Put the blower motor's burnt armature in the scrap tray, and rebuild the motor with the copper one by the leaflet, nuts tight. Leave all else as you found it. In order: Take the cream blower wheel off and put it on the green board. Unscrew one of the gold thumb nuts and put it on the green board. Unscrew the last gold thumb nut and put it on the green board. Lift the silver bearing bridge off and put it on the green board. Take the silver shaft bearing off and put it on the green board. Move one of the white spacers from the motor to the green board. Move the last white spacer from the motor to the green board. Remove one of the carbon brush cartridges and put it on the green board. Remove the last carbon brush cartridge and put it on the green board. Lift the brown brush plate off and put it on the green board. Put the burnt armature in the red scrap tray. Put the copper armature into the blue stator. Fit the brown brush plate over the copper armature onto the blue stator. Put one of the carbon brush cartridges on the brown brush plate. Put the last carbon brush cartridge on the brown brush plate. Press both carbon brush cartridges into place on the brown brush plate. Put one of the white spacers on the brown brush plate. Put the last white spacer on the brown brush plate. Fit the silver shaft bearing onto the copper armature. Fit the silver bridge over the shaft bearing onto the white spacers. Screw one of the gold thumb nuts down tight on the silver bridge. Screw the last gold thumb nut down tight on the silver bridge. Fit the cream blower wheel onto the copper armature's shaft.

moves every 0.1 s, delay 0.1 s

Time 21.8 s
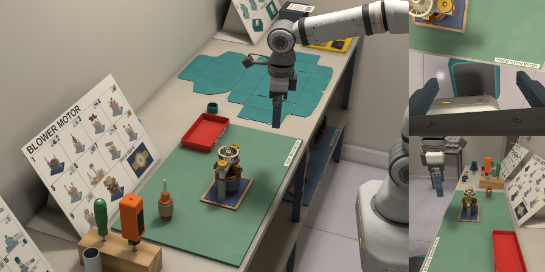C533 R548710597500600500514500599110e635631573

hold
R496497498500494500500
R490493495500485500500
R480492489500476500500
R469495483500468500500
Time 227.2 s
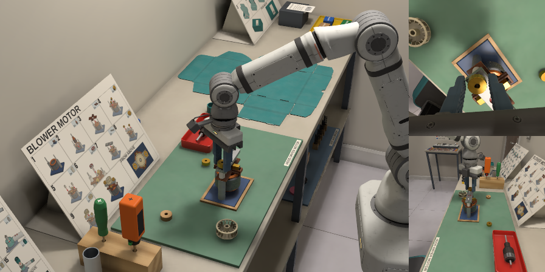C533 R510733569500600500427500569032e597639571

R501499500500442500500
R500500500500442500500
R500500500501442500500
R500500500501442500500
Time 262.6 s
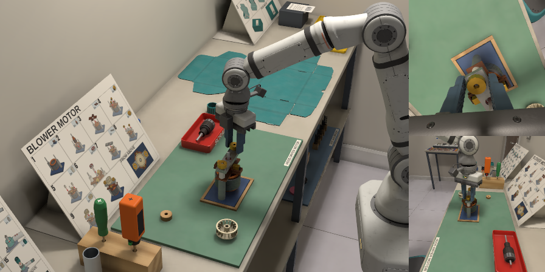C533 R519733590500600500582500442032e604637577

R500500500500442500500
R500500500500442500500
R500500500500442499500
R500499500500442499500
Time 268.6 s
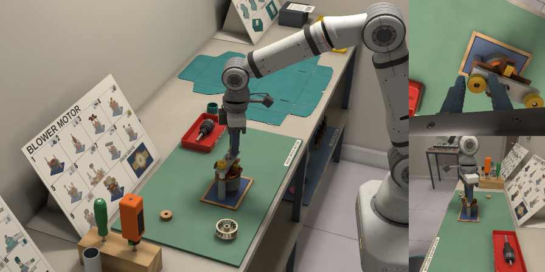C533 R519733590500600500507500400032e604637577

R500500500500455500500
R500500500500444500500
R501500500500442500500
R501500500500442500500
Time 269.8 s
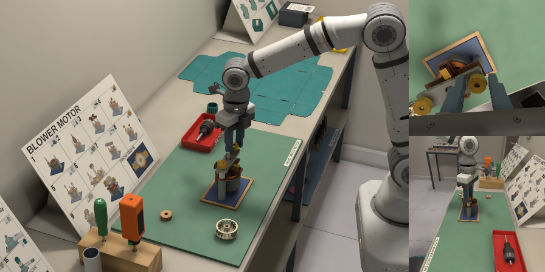C533 R519733590500600500562500579032e604637577

R500499500501442500500
R500500500501442500500
R500500500500442500500
R500500500500442499500
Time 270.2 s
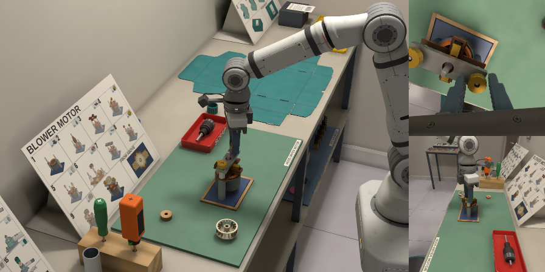C533 R519733589500600500479500598032e604637577

R500500500500442500500
R500500500500442500500
R501500500500442500500
R500500500500442500500
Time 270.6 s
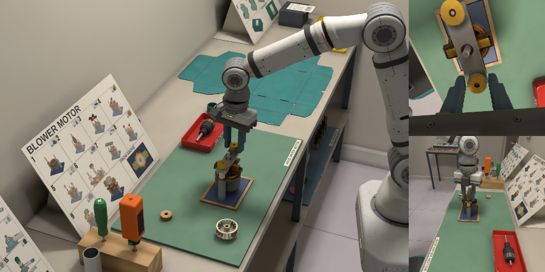C533 R519733590500600500412500547032e604637577

R500499500500442500500
R500499500500442500500
R500500500500442500500
R500500500500442500500
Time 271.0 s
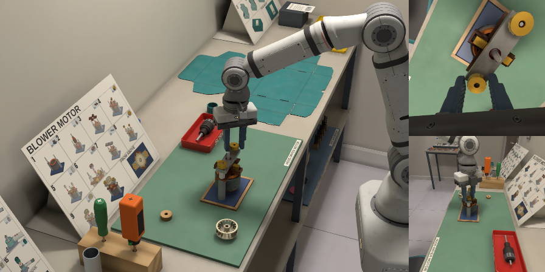C533 R519733590500600500407500463032e603637577

R500500500500446500468
R500500500500466500500
hold
R500500500500498501500
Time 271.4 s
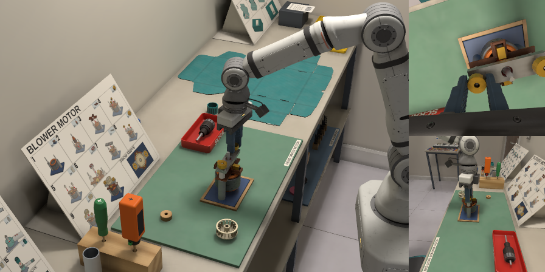C533 R519733590501600500446500416024e603637577

R500500500500504501500
R500500500500524500500
R500500500500546500500
R500500500500556500500
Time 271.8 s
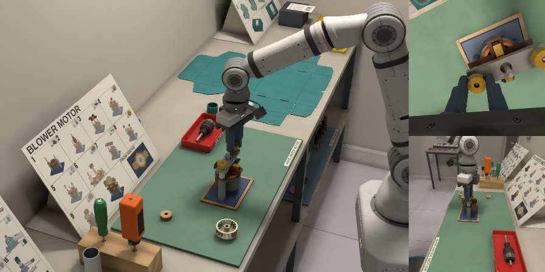C533 R519733590500600500421500439024e604637577

R500500500500558500500
R500500500500558500500
R500500500500558500500
R500500500500558500500
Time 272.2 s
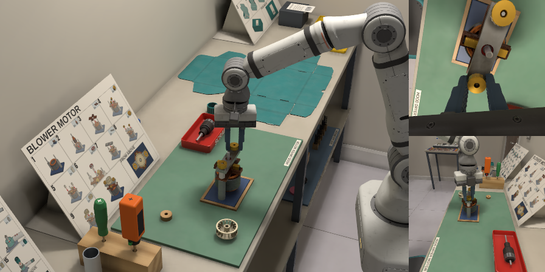C533 R519733590500600500401500510024e603637577

R500500500500558500500
R500500500500558500500
R500500500500558500500
R500500500500558500500
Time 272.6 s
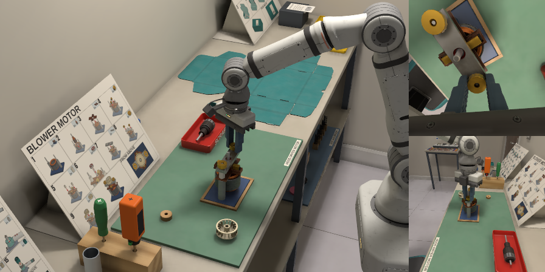C533 R519733590500600500444500583024e603637577

R500500500500558500500
R500500500500558500500
R500500500500559500500
R500500500500559500500
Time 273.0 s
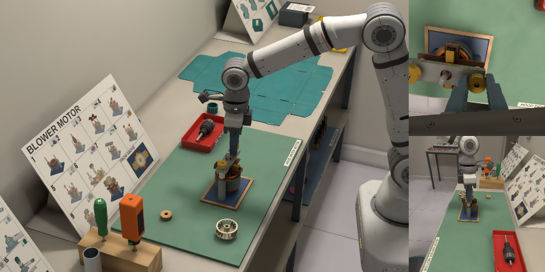C533 R519733590500600500537500593024e603637577

R500500500500558500500
R500500500500558500500
R500500500500558500500
R500500500500558500500
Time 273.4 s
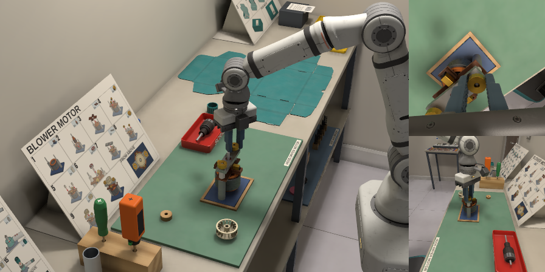C533 R519733590500600500591500541024e603637577

R500500500500558500500
R500500500500558500500
R500500500500558500500
R500500500500558500500
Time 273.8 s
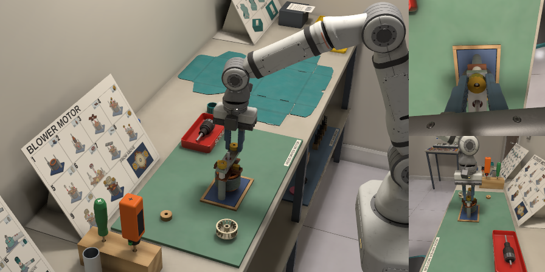C533 R519733590500600500590500457024e603637577

R500500500500558500500
R500500500500558500500
R500500500500554500500
R500500500500534500500
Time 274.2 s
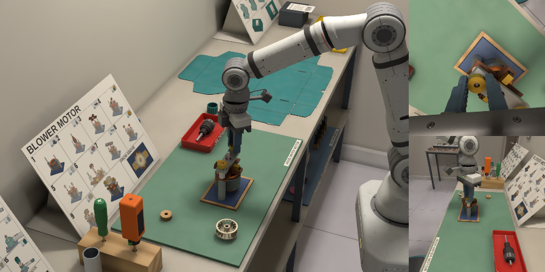C533 R519733590500600500517500402024e604637577

R500500500500512500500
R500500500500502500500
hold
R500500500500500500510
R500500500500500500508
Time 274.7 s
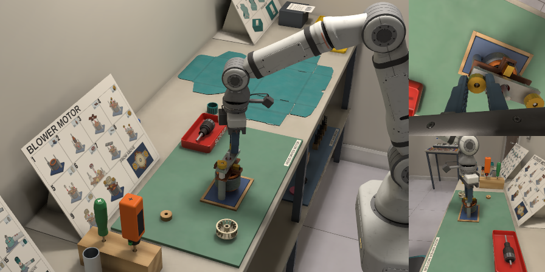C533 R519733590500600500506500400024e604637577

hold
hold
R501500500500496500500
R501500500500476500500
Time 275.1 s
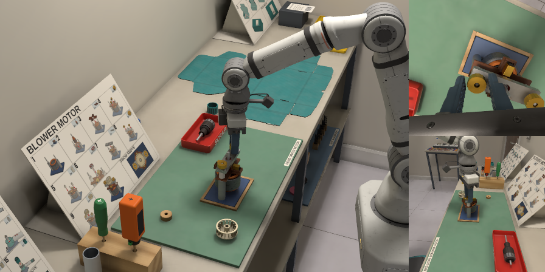C533 R519733590500600500507500400032e603637577

R500499500500454500500
R500499500500443500500
R500500500500441500500
R500500500500441500500
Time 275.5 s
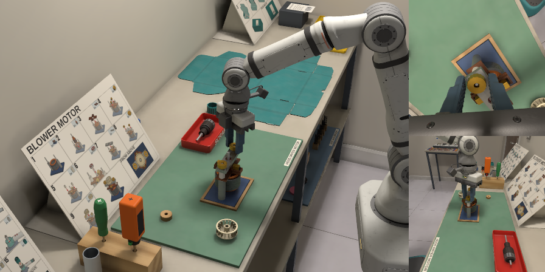C533 R519733590500600500576500435032e604637577

R500500500500441500500
R500500500500442500500
R500500500500442500500
R500500500500441500500
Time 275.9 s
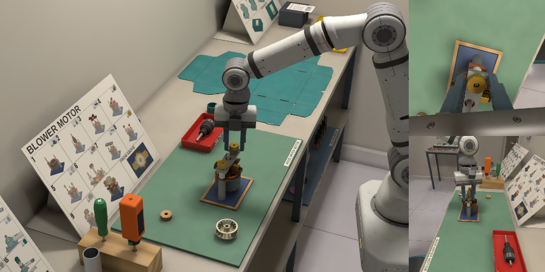C533 R519733590500600500600500505032e604637577

R500499500500441500500
R500499500500441500500
R500500500501441500500
R500500500501442500500
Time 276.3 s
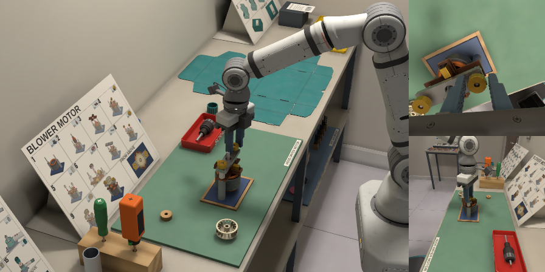C533 R519733590500600500550500587032e604637577

R500500500500442500500
R500500500500441500500
R500500500500441500500
R500499500500441500500
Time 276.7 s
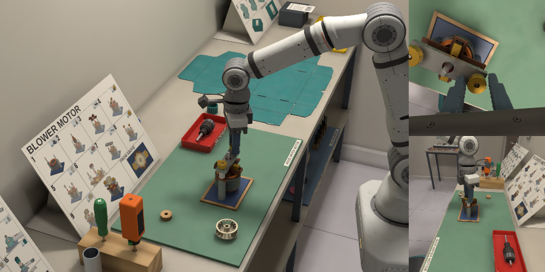C533 R519733590500600500476500597032e604637577

R500500500500441500500
R500500500501442500500
R500500500501446500468
R501500500500466500500
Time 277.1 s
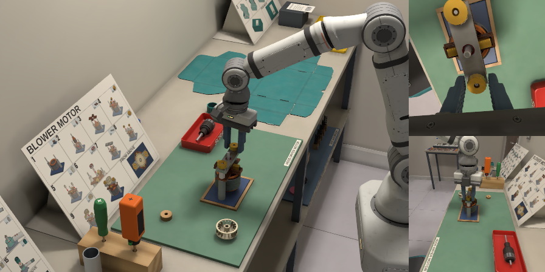C533 R519733590500600500406500535032e604637577

R501500500500487500500
hold
hold
hold
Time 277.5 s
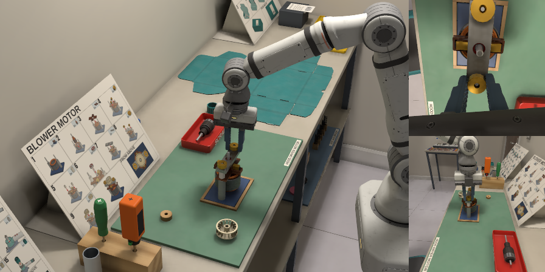C533 R519733590500600500403500524024e604637577

R500499500500505500500
R500499500500525500500
R500499500500546500500
R500499500500556500500
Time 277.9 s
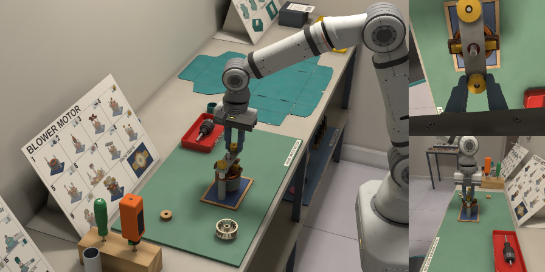C533 R519733590500600500412500548024e604637577

R500499500500559500500
R500499500500559500500
R500499500500559500500
R500499500500559500500
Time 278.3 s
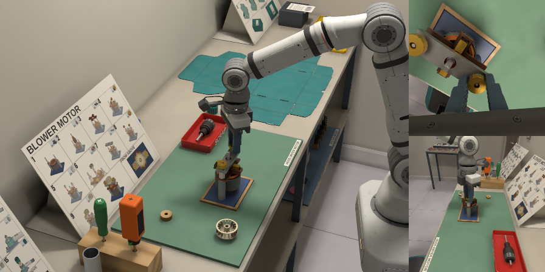C533 R519734590500600500480500598024e603637577

R500499500500559500500
R500499500500558500500
R500499500500558500500
R500499500500559501500
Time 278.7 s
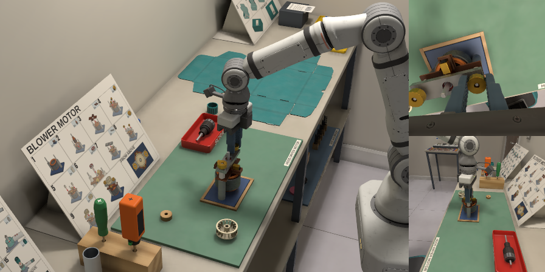C533 R519734590500600500563500578024e603637577

R500499500500559501500
R500499500500559500500
R500499500500559500500
R500499500500559501500
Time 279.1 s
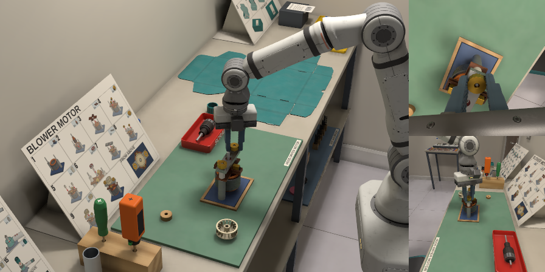C533 R519734590500600500600500501024e603637577

R500499500500559501500
R500499500500558501500
R500499500500558501500
R500499500500559500500
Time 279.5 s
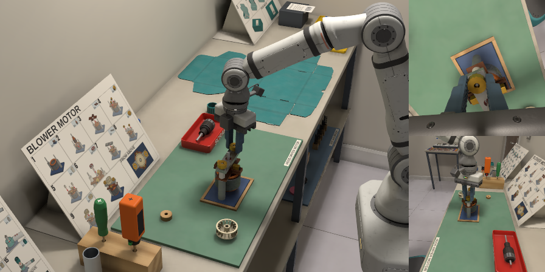C533 R519734590500600500565500424024e603637577

R500499500500555500500
R500499500500534500500
R500499500500513500500
hold
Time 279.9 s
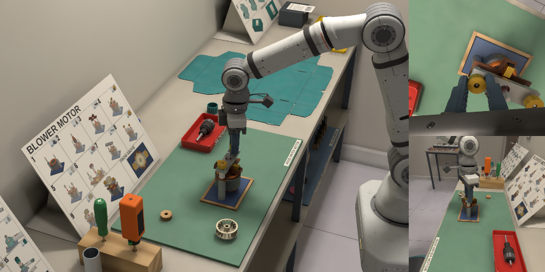C533 R519734590500600500506500400024e603637577

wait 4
R501498500
hold
hold
R501498500500500500510
R501498500500500500508
hold
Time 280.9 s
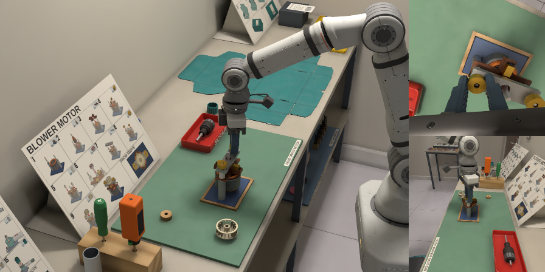C533 R519734590500600500506500400026e603637577

hold
R500500500500487500500
R500500500500465500500
R500500500500450500500
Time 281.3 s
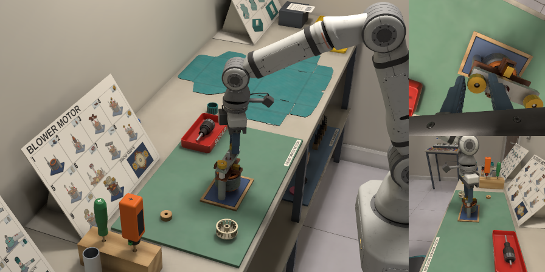C533 R519733590500600500513500401032e604637577

R500500500500445500500
R500500500500444500500
R500500500500444500500
R500500500500444500500
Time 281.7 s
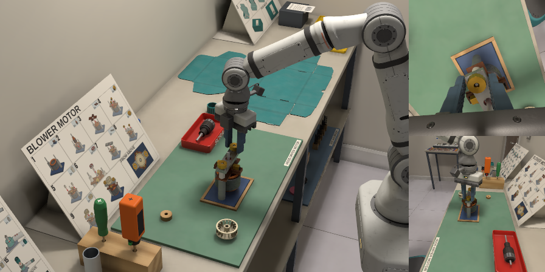C533 R519733590500600500580500440032e604637577

R500500500500444500500
R500500500500444500500
R500500500500444500500
R500499500500444500500
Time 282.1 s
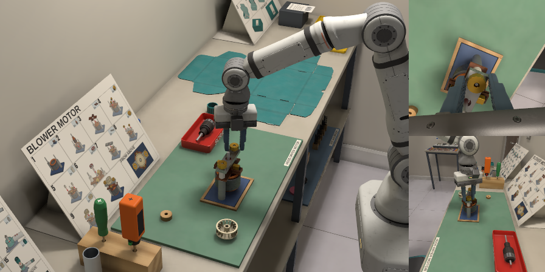C533 R519733590500600500598500519032e604637577

R500499500500444500500
R500500500500444500500
R500500500500444500500
R500500500500444500500
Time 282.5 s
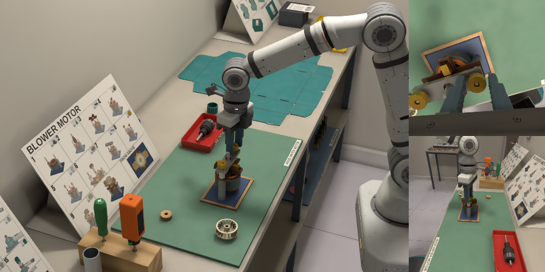C533 R519733590500600500551500586032e604637577

R500500500500445500500
R500500500501445500500
R501499500501444500500
R501499500500444500500
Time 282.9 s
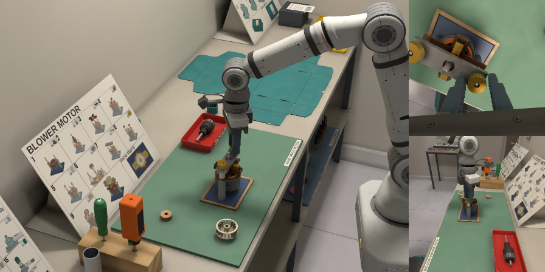C533 R519733590500600500461500592032e604637577

R500500500500444500500
R499500500500444500500
R500500500500444500500
R500500500500444500500
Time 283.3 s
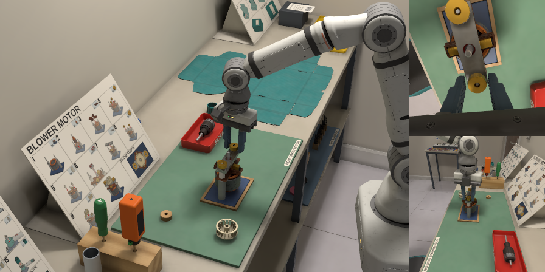C533 R519733589500600500409500542032e604637577

R500500500501444500500
R500500500501457500485
R501499500500479500500
hold
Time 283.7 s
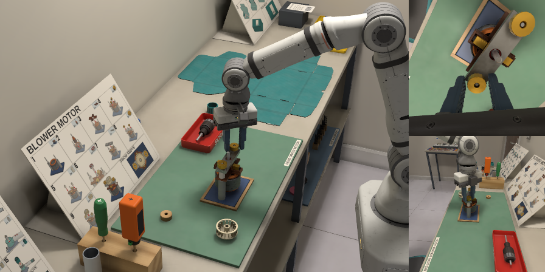C533 R519733590500600500405500468031e604637577

hold
hold
hold
R500500500500513500504
R500500500500535500500
